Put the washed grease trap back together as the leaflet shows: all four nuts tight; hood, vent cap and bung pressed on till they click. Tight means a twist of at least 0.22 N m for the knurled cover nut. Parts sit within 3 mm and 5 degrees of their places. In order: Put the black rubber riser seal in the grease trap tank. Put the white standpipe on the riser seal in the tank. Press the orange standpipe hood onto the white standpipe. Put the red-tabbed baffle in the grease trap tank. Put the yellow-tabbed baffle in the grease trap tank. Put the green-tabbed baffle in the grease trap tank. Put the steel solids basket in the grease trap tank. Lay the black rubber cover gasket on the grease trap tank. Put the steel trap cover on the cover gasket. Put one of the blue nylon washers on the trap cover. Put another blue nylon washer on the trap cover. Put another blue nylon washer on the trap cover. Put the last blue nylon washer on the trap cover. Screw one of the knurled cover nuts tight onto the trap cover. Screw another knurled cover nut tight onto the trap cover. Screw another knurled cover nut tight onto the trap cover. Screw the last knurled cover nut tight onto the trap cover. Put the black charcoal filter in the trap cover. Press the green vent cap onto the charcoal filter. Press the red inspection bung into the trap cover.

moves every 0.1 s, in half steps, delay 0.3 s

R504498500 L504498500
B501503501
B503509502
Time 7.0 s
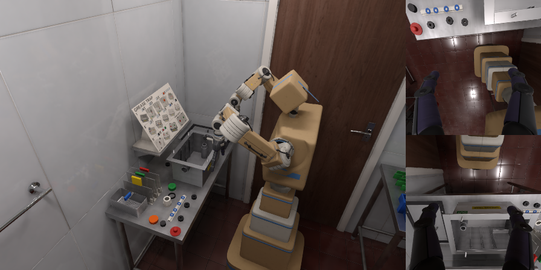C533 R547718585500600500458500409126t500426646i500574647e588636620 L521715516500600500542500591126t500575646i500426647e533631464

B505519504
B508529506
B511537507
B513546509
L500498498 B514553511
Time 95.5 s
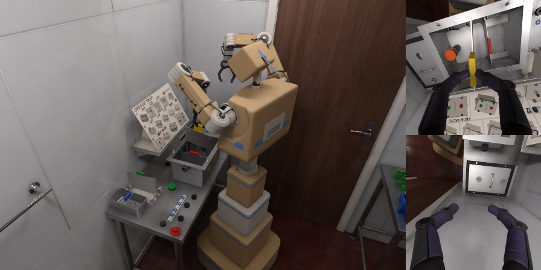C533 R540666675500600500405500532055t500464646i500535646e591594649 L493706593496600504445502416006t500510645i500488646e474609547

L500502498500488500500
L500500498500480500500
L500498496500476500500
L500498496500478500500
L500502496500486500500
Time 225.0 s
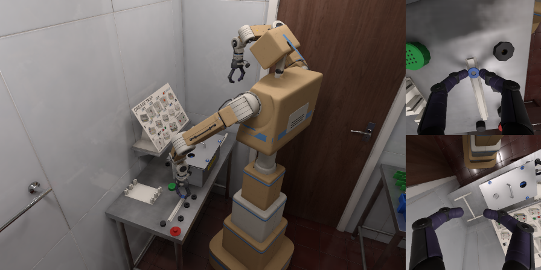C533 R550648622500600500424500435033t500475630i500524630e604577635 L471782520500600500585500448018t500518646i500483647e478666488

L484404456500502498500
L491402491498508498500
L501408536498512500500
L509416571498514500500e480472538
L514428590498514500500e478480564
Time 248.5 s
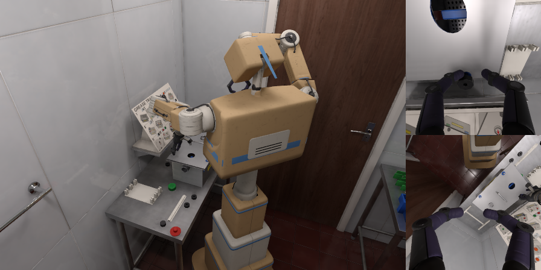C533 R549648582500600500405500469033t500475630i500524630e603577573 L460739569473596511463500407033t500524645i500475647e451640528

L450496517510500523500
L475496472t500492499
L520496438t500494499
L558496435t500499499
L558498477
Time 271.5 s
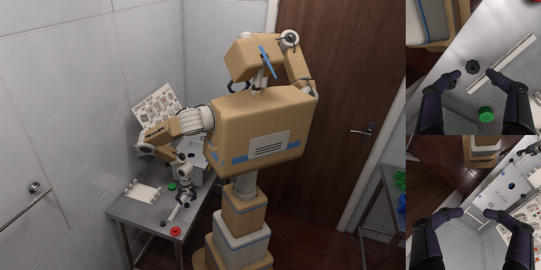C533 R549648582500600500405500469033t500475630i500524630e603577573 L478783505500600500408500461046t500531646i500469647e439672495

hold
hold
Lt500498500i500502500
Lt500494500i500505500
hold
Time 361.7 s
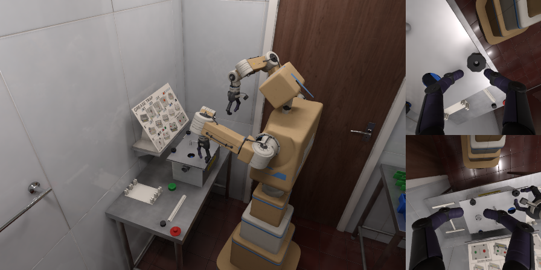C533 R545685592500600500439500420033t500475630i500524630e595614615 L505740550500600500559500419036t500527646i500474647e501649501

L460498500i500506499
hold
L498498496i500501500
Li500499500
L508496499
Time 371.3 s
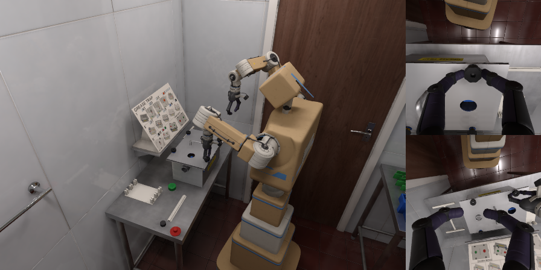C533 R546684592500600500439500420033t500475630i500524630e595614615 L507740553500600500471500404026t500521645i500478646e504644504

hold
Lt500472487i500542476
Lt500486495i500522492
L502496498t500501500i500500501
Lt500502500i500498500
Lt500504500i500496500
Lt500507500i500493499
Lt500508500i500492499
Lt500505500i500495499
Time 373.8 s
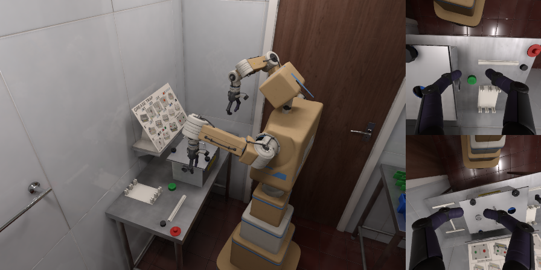C533 R545684592500600500439500420033t500475630i500524630e595614615 L485739522500600501469501405044t500531646i500470646e492643473

L435548422e492548457
L439546420498504502500e495540463
L443542418e497544464
L443542416500502502500e499544466
L445546417500504502500e500548474
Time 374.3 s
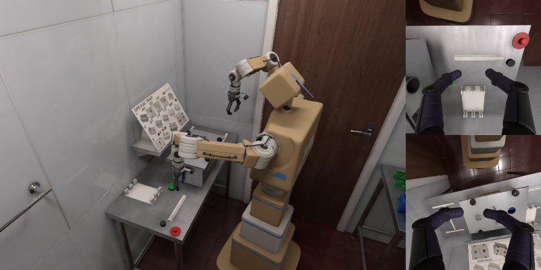C533 R545685592500600500439500420033t500475630i500524630e595614615 L467752502501600501466501406044t500531646i500470646e489656459

L447550421
L454556429500502502500
L467552449500502502500
L481546470
L495528489
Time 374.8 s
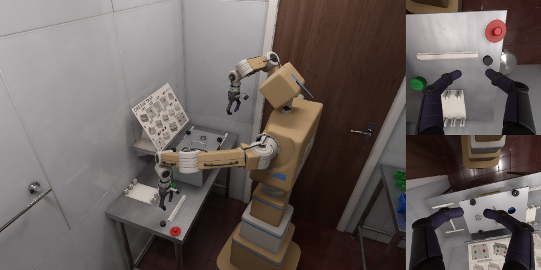C533 R545684591500600500439500420033t500475630i500524630e595614615 L451767478501600500464501407044t500531646i500470646e489667453

L502510498
L504500500
hold
hold
hold
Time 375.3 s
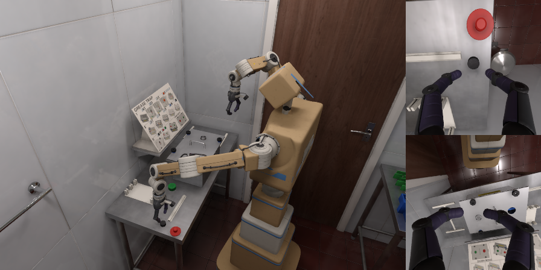C533 R545684592500600500439500420033t500475630i500524630e595614615 L448774474500600500463500407044t500531646i500470646e490672455

L504494502
L504494504
hold
hold
hold
L506516499
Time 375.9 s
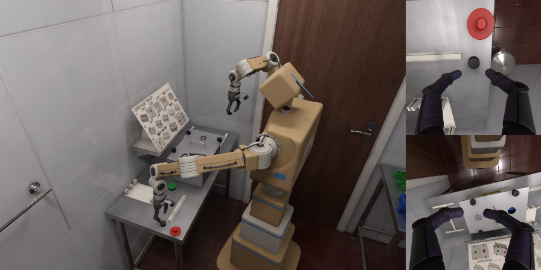C533 R545684592500600500439500420033t500475630i500524630e595614615 L448774475500600500463500407044t500531646i500470646e490672455

L504534496
L504544496
L504540498
L504534500500502502500
L504524500
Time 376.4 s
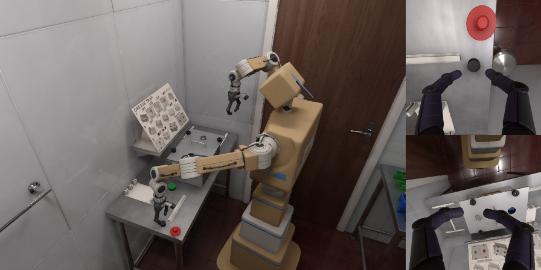C533 R545684592500600500439500420033t500475630i500524630e595614615 L448780474501600500463500407044t500531646i500470646e490677457

L504512500
hold
L504496500
hold
Lt500496500i500505500
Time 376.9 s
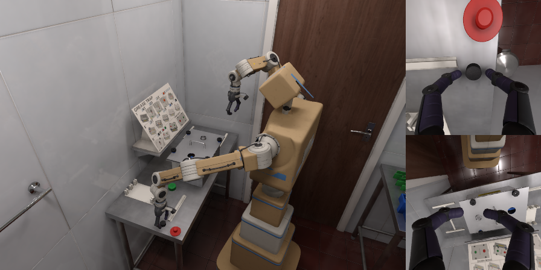C533 R545684592500600500439500420033t500475630i500524630e595614615 L448787474500600500462500407044t500531646i500470646e491682460

hold
Lt500496500
Lt500496500i500505500
Lt500496500i500505500
Lt500496500
Lt500496500i500504500
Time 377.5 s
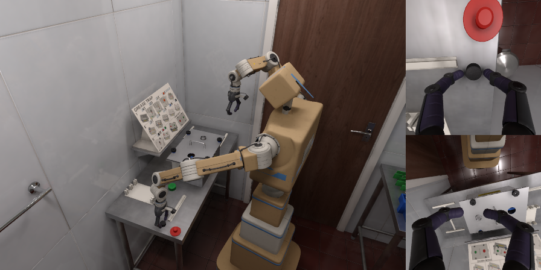C533 R545684592500600500439500420033t500475630i500524630e595614615 L448787474500600500462500407035t500526646i500475646e491682460

Lt500499500i500501500
Lt500498499i500505498
Lt500494498i500511496
Lt500491497i500515495
Li500513496
Lt500491497i500513496
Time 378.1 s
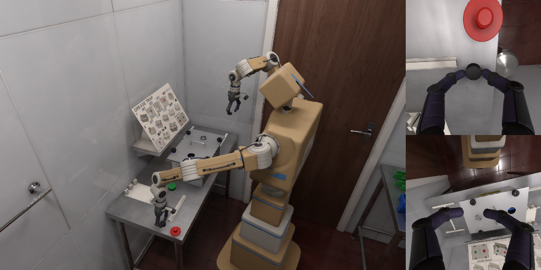C533 R545684592500600500439500420033t500475630i500524630e595614615 L448787474500600500462500407027t500523645i500479646e491682460

L504492500
L504486500
L506468503
L507446509
L513432533
L519428560
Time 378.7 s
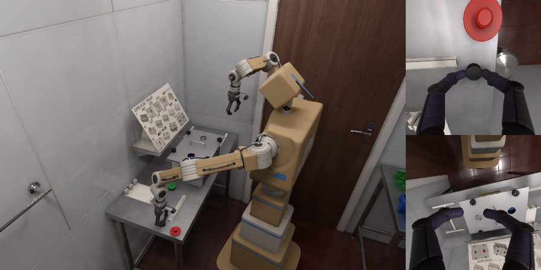C533 R545684592500600500439500420033t500475630i500524630e595614615 L448785474500600500462500407026t500522645i500480646e490680458

L523432578
L524438589
L526442591
L524444589
L520444588
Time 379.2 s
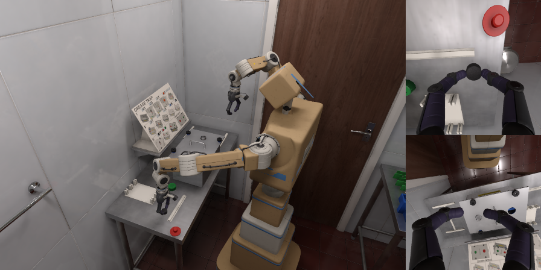C533 R545684592500600500439500420033t500475630i500524630e595614615 L451769487499600500462500407026t500522645i500480646e489669460

L516442588
L514440588
L512438587
L512436587
L512438583
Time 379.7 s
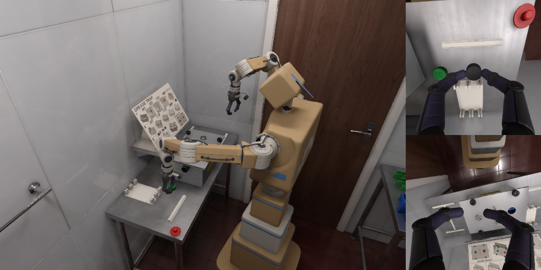C533 R545684592500600500439500420033t500475630i500524630e595614615 L455755511500600500462500407026t500522645i500480646e490663476

L517436582e545476603
L522434582e553472601
L533430579e554470587
L542430570e552470569
L551434557e540464544
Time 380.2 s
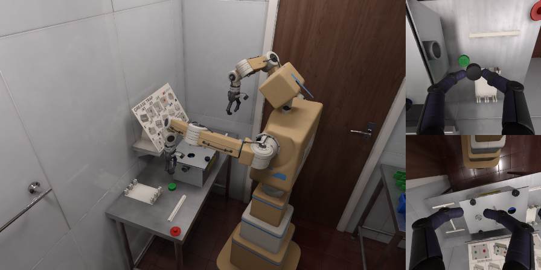C533 R545684592500600500439500420033t500475630i500524630e595613615 L458737535500600500462500407026t500522645i500480646e499655500

L558440546e532462527
L550456529e523468514
L537470517e517480512
L520486506e509496509
Le505502507
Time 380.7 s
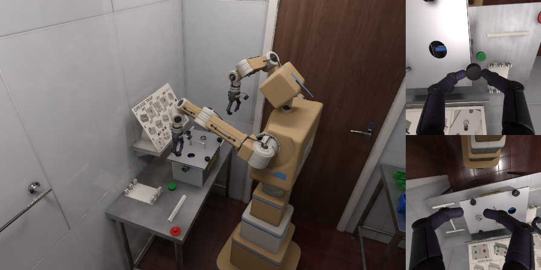C533 R546684592500600500439500420033t500475630i500524630e595614615 L469722551499600500462500407026t500522645i500480646e508645510

L504498496
hold
hold
hold
L505498492
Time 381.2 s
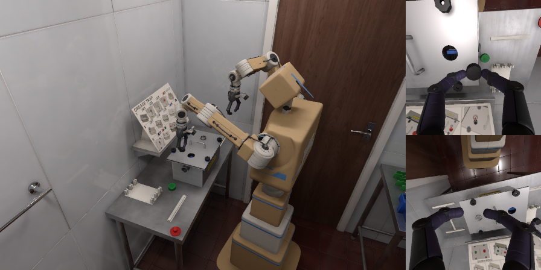C533 R545684592500600500439500420033t500475630i500524630e595614615 L471720552500600500462500407026t500522645i500480646e509643510

L505500490
hold
hold
hold
L506498497 B500500499
B501498491
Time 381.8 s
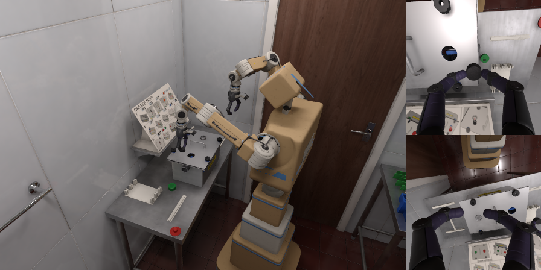C533 R545684592500600500439500420033t500475630i500524630e595614615 L471720551500600500462500407026t500522645i500480646e508643509

B502494476
B504490460
B505486446
B505483436
B506482429
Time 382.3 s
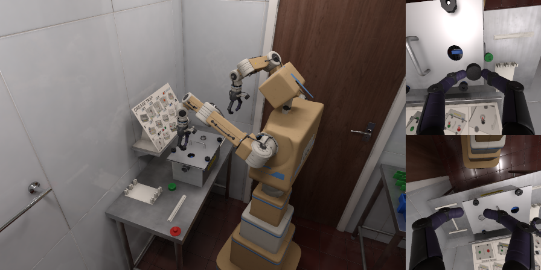C533 R550684597500600500435500424033t500475630i500524630e601614617 L474720562500600500456500410026t500522645i500480646e508643518

B506483430
B506483433
B505485444
B504489458
B502493473
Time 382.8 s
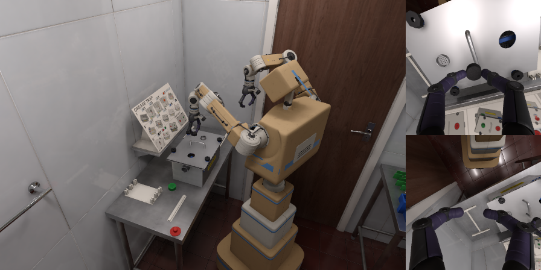C533 R574684617500600500418500442033t500475630i500524630e628614624 L491720601500600500436500423026t500522645i500480646e513643549

hold
hold
hold
hold
hold
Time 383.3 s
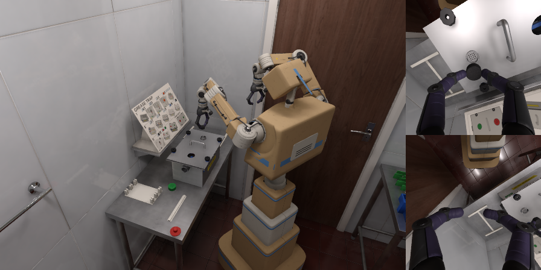C533 R583684622500600500414500449033t500475630i500524630e637614625 L499720613500600500430500429026t500522645i500480646e517643560

hold
hold
hold
L505494494500504500500
L506496497500510500500
L508510497500516500500
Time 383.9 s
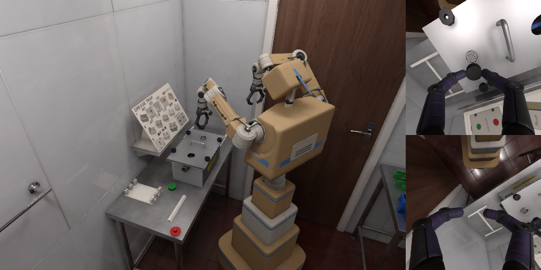C533 R583684622500600500414500449033t500475630i500524630e637614625 L499720613500600500430500429026t500522645i500480646e517643560

L508528497500518500500
L506532497502514500500t500490497i500512497
L504526496
L502514496
hold
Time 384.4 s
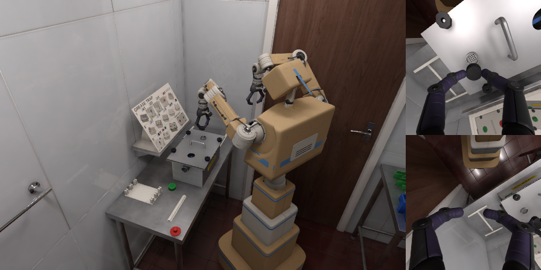C533 R583684622500600500414500449033t500475630i500524630e637614625 L500724614500600500422500438026t500522645i500480646e516644560

L502498496500500500500
hold
hold
hold
hold
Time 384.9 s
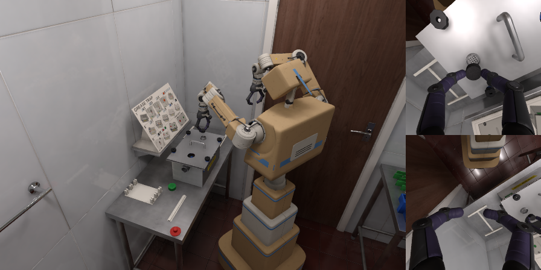C533 R583684622500600500414500449033t500475630i500524630e637614625 L500727614500600500421500438026t500521645i500479647e515646560

hold
L500496496
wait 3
L505512492500500498500
L507526491
L507532491t500492497i500514495
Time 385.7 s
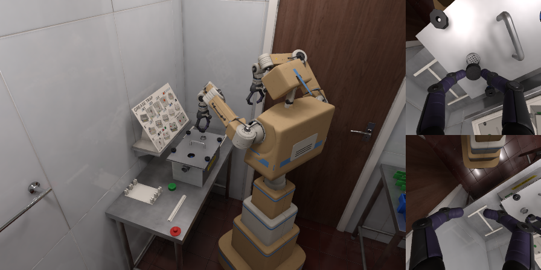C533 R583684622500600500414500449033t500475630i500524630e637614625 L500726614500600500421500438026t500521645i500479647e515646560

L505530492
L502524496
L502518496
L502514496
L502512496
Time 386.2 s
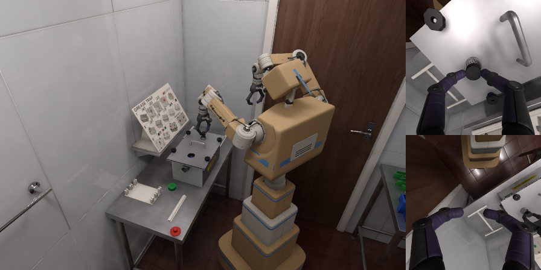C533 R583684622500600500414500449033t500475630i500524630e637614625 L501733613501600500421501438025t500522645i500479646e513650560

L502512496
L502510496
hold
L503500494
hold
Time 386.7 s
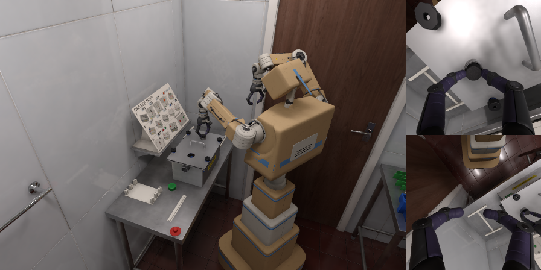C533 R583684622500600500414500449033t500475630i500524630e637614625 L501738613501600500421501438025t500522645i500480646e513652560

hold
Lt500493498i500510497
L502498496t500498499i500503499
Lt500501500i500499500
Lt500503500i500497500
Lt500505500i500495500
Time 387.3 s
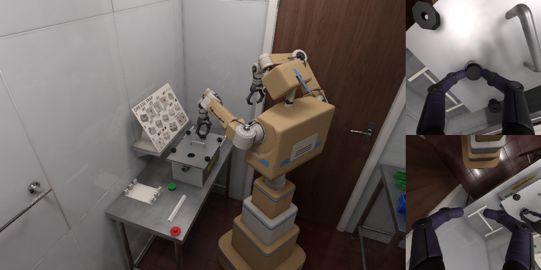C533 R583684622500600500414500449033t500475630i500524630e637614625 L501738613501600500421501438026t500522645i500480646e513652560

Lt500518500i500481500
Lt500516500i500483500
hold
Lt500503500
Li500498500
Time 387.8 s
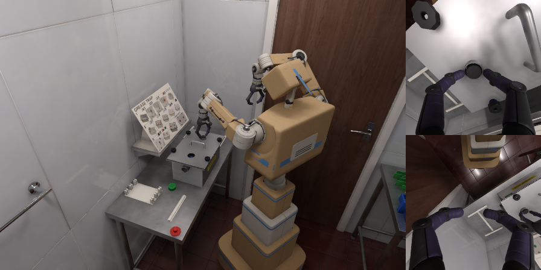C533 R583684622500600500414500449033t500475630i500524630e637614625 L501738613501600500421501438048t500533646i500469646e513652560

Lt500500501
L503496494
L503490494
L500468496
L499446492500502500500
L487430469500514500500
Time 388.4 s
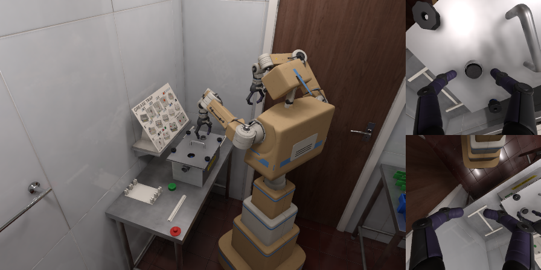C533 R583684622500600500414500449033t500475630i500524630e637614625 L501738613501600500421501438064t500541646i500460646e513652560

L471424443500526500500
L457438420500532500500
L453458405498532500500
L453474395498530500500e440462414
L456486393498526500500e446470411
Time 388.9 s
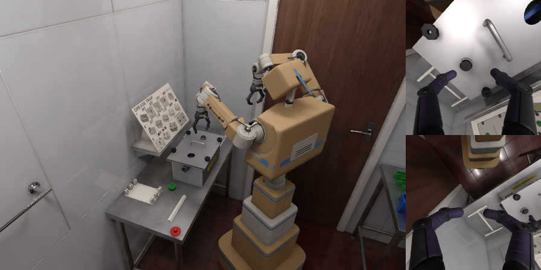C533 R583684622500600500414500449033t500475630i500524630e637614625 L494721602500600501411501454064t500540646i500460646e504639550

L460492392498524500500
L462496392498522498500
L463500396498520500500
L463502396498518500500
L462508394498520500500
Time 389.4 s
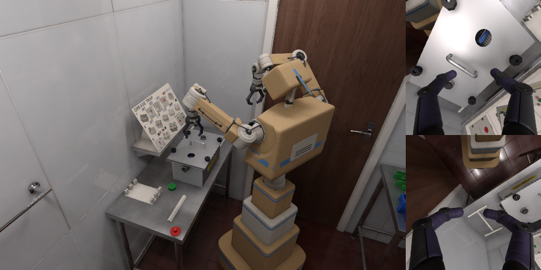C533 R582684622500600500414500449033t500475630i500524630e637614625 L482719574501600501403501475064t500540646i500460646e489632524

L459518400500522500500
L456534408500524502500
L455548418498526502500
L456566438498528502500e481552464
L456580456498530502500e478570480
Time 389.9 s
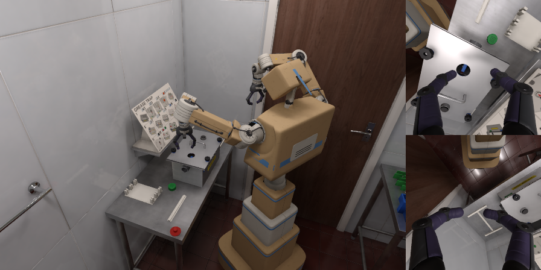C533 R582684622500600500414500449033t500475630i500524630e637614625 L471725549500600501400500495064t500540646i500460646e482636499

L458590476500528502500e480576500
L463598493500526502500e484574519
L468602503500526502500e489572535
L469602507500524502500e491572537
L473600508502522502500e494562542
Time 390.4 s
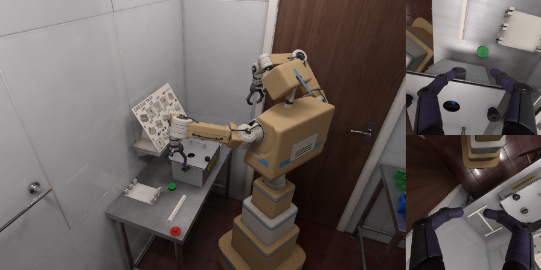C533 R582685622500600500414500449033t500475630i500524630e637614625 L460745540501600500402501518064t500540646i500460646e477653495

L479594506502520502500
L487572507502514502500
L495548506502508502500
L502524504
L504506502502502502500
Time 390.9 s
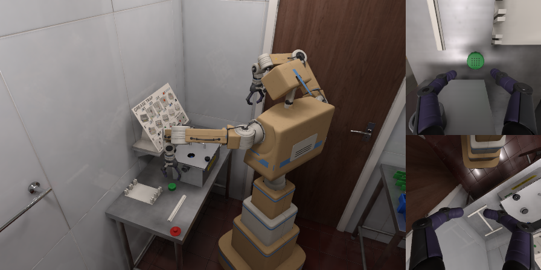C533 R582684622500600500414500449033t500475630i500524630e637614625 L453771541501600499407501536064t500540646i500460646e476668505

hold
hold
hold
hold
hold
L504496502
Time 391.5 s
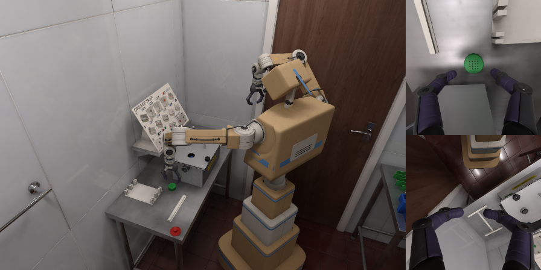C533 R582684622500600500414500449033t500475630i500524630e637614625 L453774542500600500407500538064t500540646i500460646e476670506

L504494504
hold
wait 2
L502516496
L501536494
L503546494
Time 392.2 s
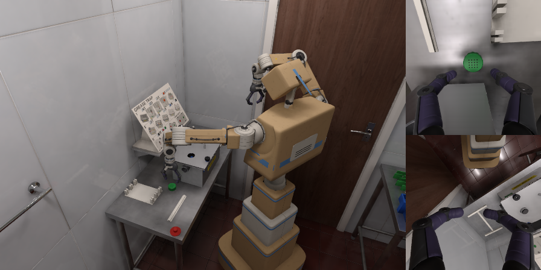C533 R582684622500600500414500449033t500475630i500524630e637614625 L453774543500600500407500537064t500540646i500460646e476670506

L502542496
L504534498
L504524498
L502510500
hold
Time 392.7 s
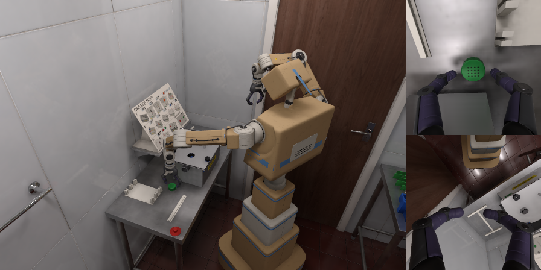C533 R582684622500600500414500449033t500475630i500524630e637614625 L453785542500600499407501538064t500540646i500460646e478677510

hold
L504496498
Lt500495500i500505501
hold
Lt500495500i500505500
Lt500495500i500505500
